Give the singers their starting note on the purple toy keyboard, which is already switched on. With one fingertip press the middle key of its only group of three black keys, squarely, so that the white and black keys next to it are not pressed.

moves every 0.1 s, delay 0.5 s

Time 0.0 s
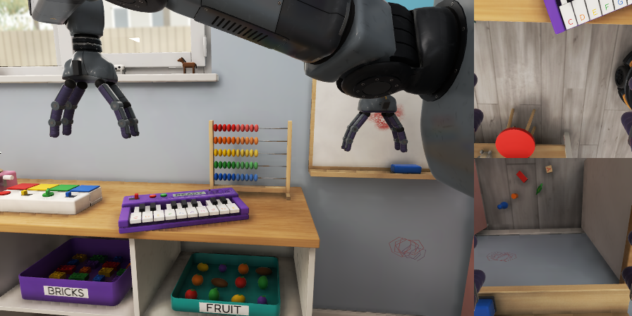C511 R612537500500600500401500511151t522413676i522587676m478587676r478413676e700483438 L414517432500600500599500489151t522588676i522412676m478412676r478588676e469459342

hold
Lt500491504i500505502m500505502r500495502
Lt500456512i500517507m500517507r500483507
Lt500419508i500554512m500554512r500446512
Lt500396487i500565509m500565509r500435509
Lt500413471i500559502m500559502r500441502
Lt500452476i500532498m500532498r500468498
Lt500476485i500510499m500508499r500492499
R500500500 Lt498479485i500519498m500500499r500500499
Lt494494495i500531487m500504490r500496490
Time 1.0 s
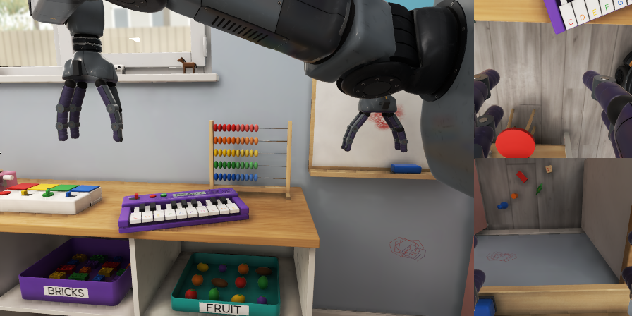C511 R612537500500600500401500511151t522413676i522587676m478587676r478413676e701483438 L414517432500600500599500489059t522523688i522445687m478445687r478555687e469459342

Lt485511500i500533468m500507470r500493470
Lt482521500i500522449m500500451r500500451
L501499500t485522500i500515452m500495459r500505459
Lt495511499i500500472m500494474r500506474
Lt497507500i500495489m500497493r500503493
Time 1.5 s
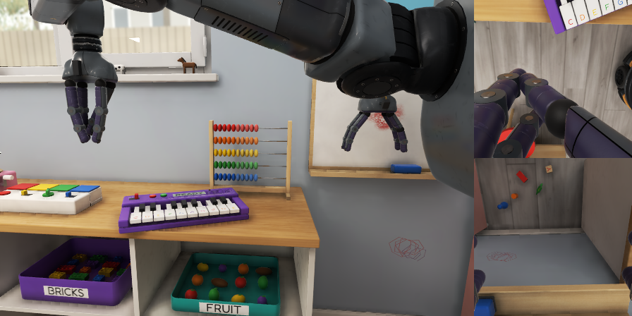C511 R612537501500600500401500511151t522413676i522587676m478587676r478413676e700483438 L414517432500600500599500489000t521475674i522463689m478487686r478513686e469459342

L500500500i500498494m500498495r500502495
Lt499502501i500500496m500499497r500501497
L505502505500499500500t499501502
L512506513500498500500
L521511523500496500500t500499500i500501499
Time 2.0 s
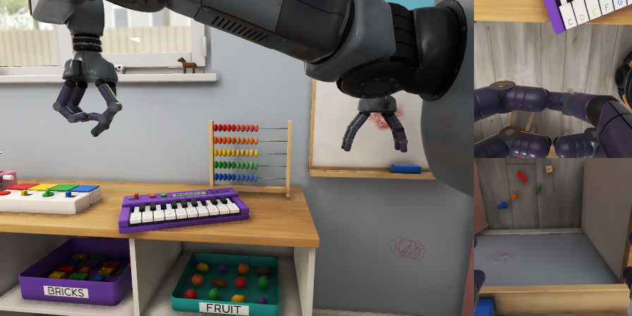C511 R612537501500600500401500511151t522413676i522587676m478587676r478413676e700483438 L414517432500600500599500489000t502498674i522486636m478488633r478512633e469459342

L528515531500494500500
L531518534500493500500t500498500i500501499
L532520535500493500500
L531521534500493500500
L531522534501494500500e493511521
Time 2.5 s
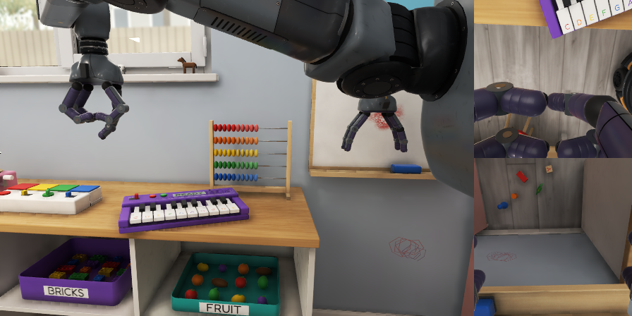C511 R612537500500600500401500511151t522413676i522587676m478587676r478413676e700483438 L417519436500600500600500491000t500502676i522485631m478487630r478513630e469459343

L530524533501494500500e493514522
L530525532501493500500
L528528531500493500500
L527530530500494500500
L525534527501494500500
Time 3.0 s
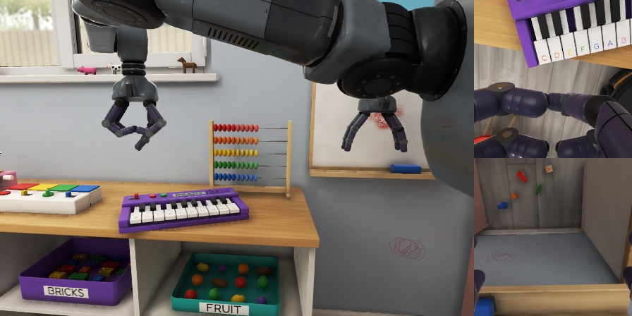C511 R612537501500600500401500511151t522413676i522587676m478587676r478413676e700483438 L434529455500600499600500504000t500500676i522486630m478487630r478513630e466461353

L522538524501493500500
L517538518501494500500
L512536512501495500500
L507528507501496500500
L503520502501497500500
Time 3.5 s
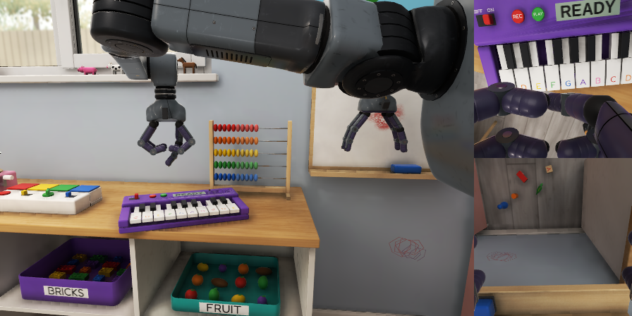C511 R612537501500600500401500511151t522413676i522587676m478587676r478413676e700483438 L449545472500600499599500517000t500500676i522486630m478487630r478513630e462469367

L500511500
L500504500
L501500500500500500500
hold
hold
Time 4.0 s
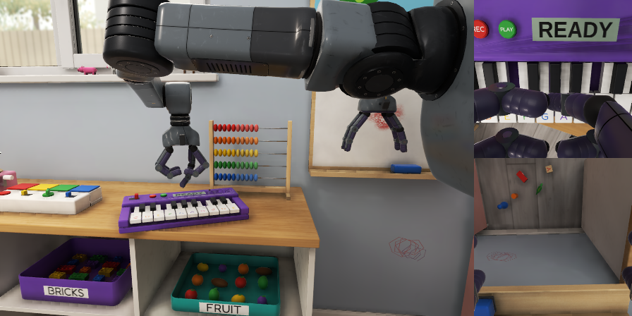C511 R612537501500600500401500511151t522413676i522587676m478587676r478413676e700483438 L456563480500600500596500526000t500500676i522486630m478487630r478513630e462475376

L500504500
L501512500
L502517500500500501500
L502517500
L501514500
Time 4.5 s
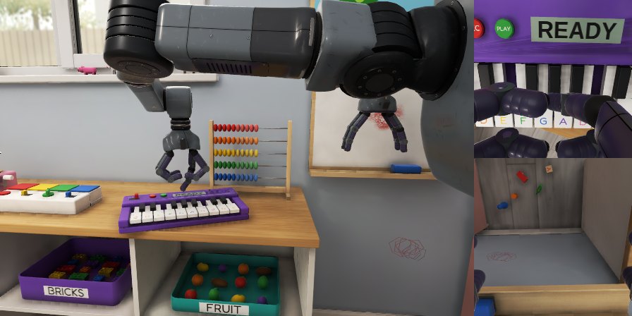C511 R612537501500600500401500511151t522413676i522587676m478587676r478413676e700483438 L456565480500600500596500527000t500500676i522486630m478487630r478513630e462475377

L500511500
L500508500
L500506500
hold
Lt501500500
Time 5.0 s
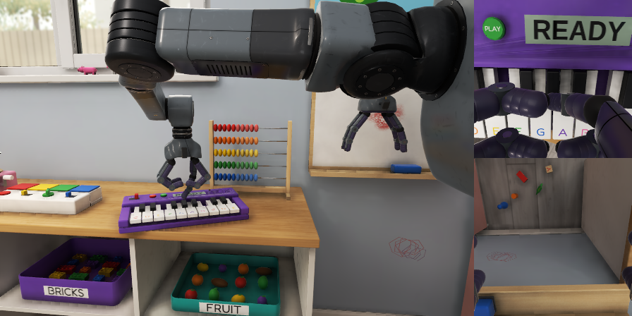C511 R612537501500600500401500511151t522413676i522587676m478587676r478413676e700483438 L457572480500600500596500527000t500500676i522486630m478487630r478513630e462477378

hold
Lt501501500
hold
L500494500t500501501
L500484500
L500471500
L500458500
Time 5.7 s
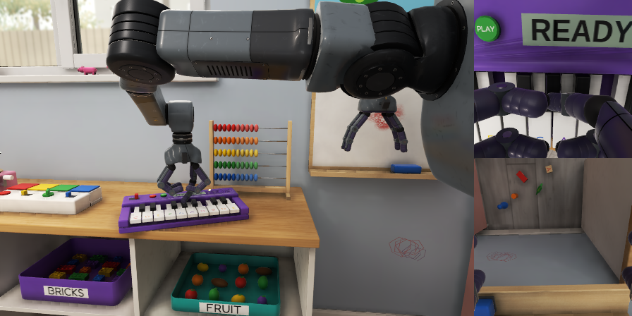C511 R612537500500600500401500511151t522413676i522587676m478587676r478413676e700483438 L457576480500600500596500527000t500499676i522486630m478487630r478513630e462477379

L500452500
L501451500e500497493
L500459500e500499496
L500469500e500500498
L500483500
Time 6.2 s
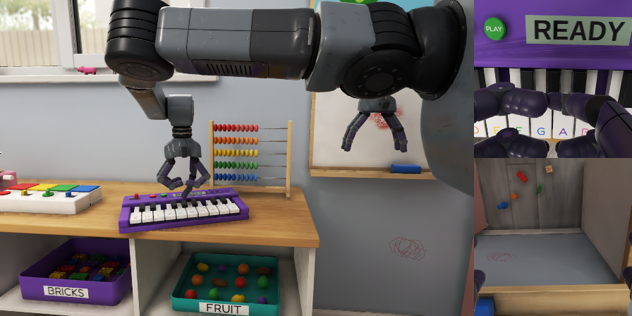C511 R612537501500600500401500511151t522413676i522587676m478587676r478413676e700483438 L457569480499600500596500527000t500501677i522486630m478487630r478513630e462476377

L500494500
hold
hold
L500500500
hold
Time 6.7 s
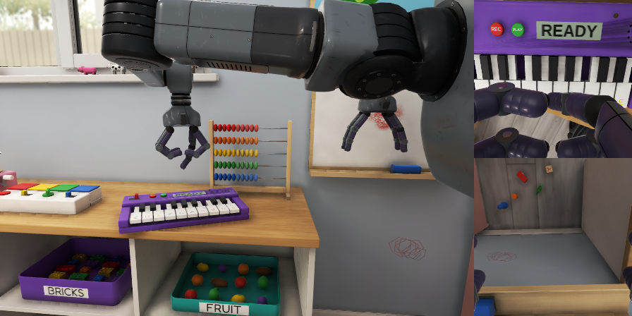C511 R612537501500600500401500511151t522413676i522587676m478587676r478413676e700484438 L457546480499600501596500527000t500501677i522486630m478487630r478513630e462473374

hold
hold
hold
hold
hold
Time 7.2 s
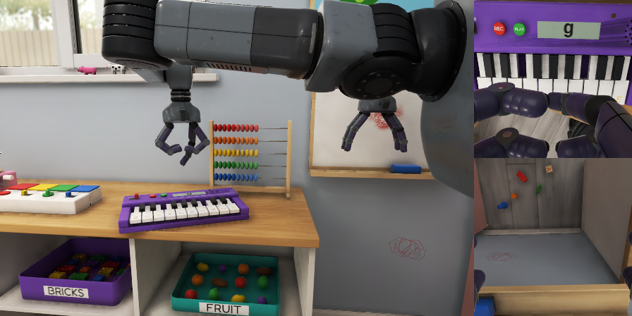C511 R612537501500600500401500511151t522413676i522587676m478587676r478413676e700484438 L457545480500600500596500527000t500501677i522486630m478487630r478513630e462473374

hold
hold
hold
hold
hold
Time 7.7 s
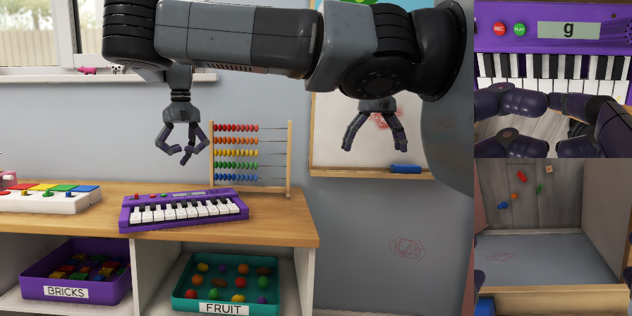C511 R612537501500600500401500511151t522413676i522587676m478587676r478413676e700484438 L457545480500600500596500527000t500501677i522486630m478487630r478513630e462473374

done
